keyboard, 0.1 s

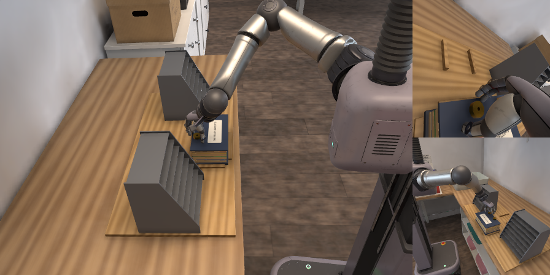R -75 705 864, 0 100 0, -61 0 79, 45, tips 10 8 104, 20 65 105, 6 66 105, -9 34 55. Base. Camera 1561, -4 64 77, 100 6 0

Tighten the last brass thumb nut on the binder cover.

> r4 w1 x4
